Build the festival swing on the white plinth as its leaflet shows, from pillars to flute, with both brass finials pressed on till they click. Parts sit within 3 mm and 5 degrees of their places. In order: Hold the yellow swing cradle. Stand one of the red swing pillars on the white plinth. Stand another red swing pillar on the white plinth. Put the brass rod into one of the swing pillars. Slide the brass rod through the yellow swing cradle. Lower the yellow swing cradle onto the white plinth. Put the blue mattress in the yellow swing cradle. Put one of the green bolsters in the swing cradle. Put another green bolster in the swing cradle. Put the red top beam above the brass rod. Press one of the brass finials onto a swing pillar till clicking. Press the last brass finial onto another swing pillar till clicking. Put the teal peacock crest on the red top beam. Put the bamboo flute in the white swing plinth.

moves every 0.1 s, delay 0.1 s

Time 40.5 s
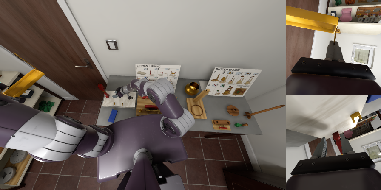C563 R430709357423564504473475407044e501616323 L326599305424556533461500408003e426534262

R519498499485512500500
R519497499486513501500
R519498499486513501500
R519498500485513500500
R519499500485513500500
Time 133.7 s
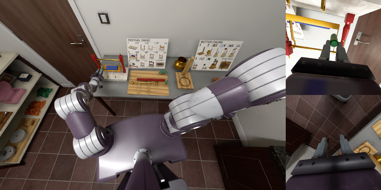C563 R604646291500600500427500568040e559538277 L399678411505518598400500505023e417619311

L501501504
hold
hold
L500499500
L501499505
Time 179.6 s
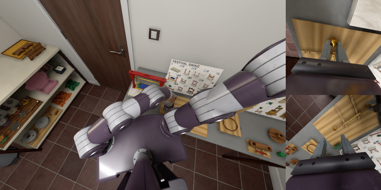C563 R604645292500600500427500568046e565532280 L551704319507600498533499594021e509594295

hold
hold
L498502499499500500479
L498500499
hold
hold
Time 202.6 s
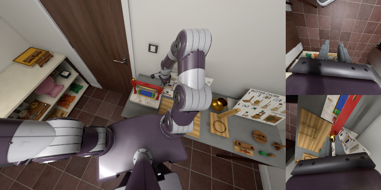C563 R539665357506600501466501594015e538550319 L380645244500600500461500408030e424535249

hold
hold
R499499501499500500500
R498497502498500499500
R497494504497500498500
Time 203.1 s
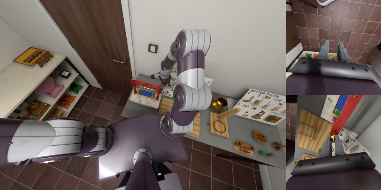C563 R539665357506600501466501594015e538550320 L380645244500600500461500408030e423535250

R496493504497500498500
R497497503498500498500
R499501501499500499500
R500502500
hold
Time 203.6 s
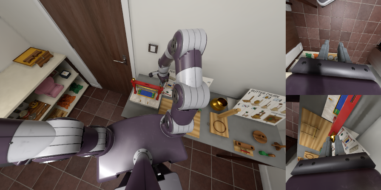C563 R537664358510599497466506594015e536550321 L380645244500600500461500408030e424535249

hold
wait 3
R501500499
hold
R501499498
hold
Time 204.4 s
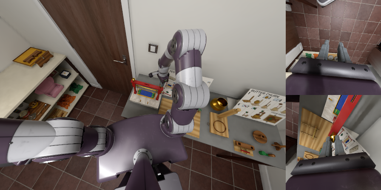C563 R537664358510599497466506594015e536551321 L380645244500600500461500408030e424535249

R501499499
hold
R502501500499500499500
R502503500
R501505500
R501506499
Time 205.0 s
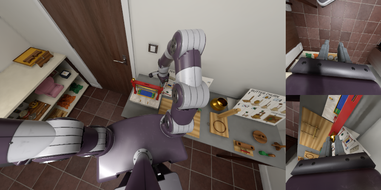C563 R538665358510599496466507594015e536551322 L380645244500600500461500408030e424535249

hold
hold
hold
R500501499
R500503500
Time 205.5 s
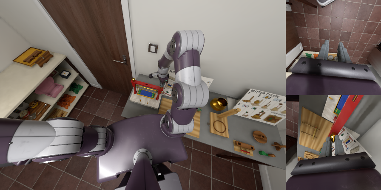C563 R538667358510599496466507594015e536552323 L380645244500600500461500408030e424535249

R501505500
R501506499
R501506499
R501508499
R501510499
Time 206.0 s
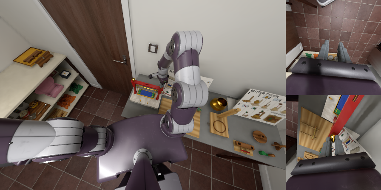C563 R538668359511599496466507594015e536554325 L380645244500600500461500408030e424535250

R501510500
R501509500
R502508499
R502505499
R502502499
R502498499
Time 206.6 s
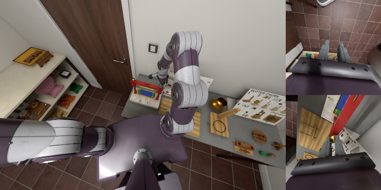C563 R538669359510599497466507594015e536554324 L380645244500600500461500408030e424535250

R501496499
R501494499
hold
hold
hold
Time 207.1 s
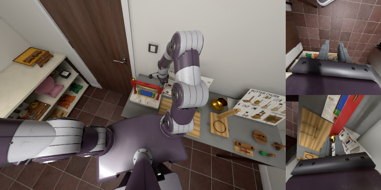C563 R538668358510599496466507594015e536553323 L380645244500600500461500408030e424535249

R501497499
hold
R501498499
hold
R501500499
R501501499
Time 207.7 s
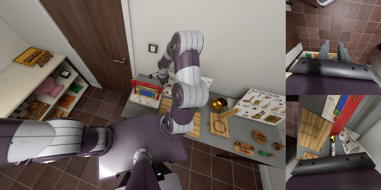C563 R538668358510599496466507594015e536553323 L380645244500600500461500408030e424535249

R501501499
hold
hold
hold
R501498499500500500515
hold
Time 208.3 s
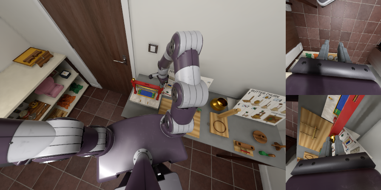C563 R538669358510599496466507594015e536553323 L380645244500600500461500408030e424535249

hold
hold
R500497499
R500491499
R505486498500501500500
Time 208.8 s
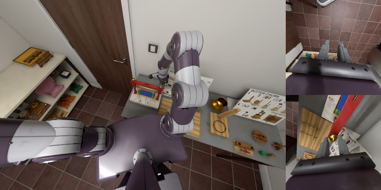C563 R538668358510599496466507594030e536553323 L380645244500600500461500408030e423535249

R514485496500502500500
R525493493500504500500
R537505489501507501500
R546514487501509501500
R550517486501509501500
